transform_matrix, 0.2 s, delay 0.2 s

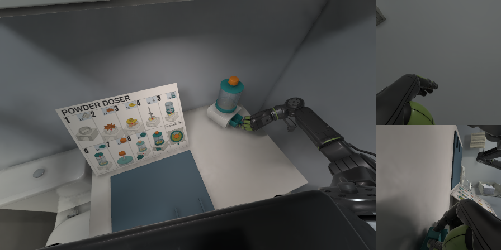R 455 -365 868, 61 43 -67, -58 81 -1, 2, tips 17 34 124, 18 58 126, 6 45 62, -10 43 56, -22 42 51. L 328 546 1349, 82 -55 17, -48 -81 -33, 96, tips 15 12 123, 21 -106 124, 4 -106 125, -13 -107 122, -28 -104 102. Base. Head -10 53. Camera 94 -13 1420, 59 -11 -80, -18 -98 0
right matrix: -0.538 -0.583 0.609 0.455 -0.398 0.812 0.426 -0.365 -0.743 -0.013 -0.669 0.868; gripper: 0.002; thumb: 0.017 0.034 0.124; index: 0.018 0.058 0.126; middle: 0.006 0.045 0.062; ring: -0.010 0.043 0.056; little: -0.022 0.042 0.051
left matrix: -0.322 -0.481 0.816 0.328 -0.192 -0.811 -0.553 0.546 0.927 -0.335 0.169 1.349; gripper: 0.096; thumb: 0.015 0.012 0.123; index: 0.021 -0.106 0.124; middle: 0.004 -0.106 0.125; ring: -0.013 -0.107 0.122; little: -0.028 -0.104 0.102
base: 0.000 0.000 0.000
head: -0.180 0.930

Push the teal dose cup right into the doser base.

right matrix: -0.537 -0.582 0.611 0.464 -0.397 0.813 0.426 -0.359 -0.744 -0.014 -0.668 0.869; gripper: 0.000; thumb: 0.020 0.052 0.118; index: 0.019 0.040 0.118; middle: 0.006 0.045 0.063; ring: -0.011 0.042 0.056
left matrix: -0.323 -0.480 0.815 0.328 -0.191 -0.811 -0.553 0.546 0.927 -0.334 0.170 1.349
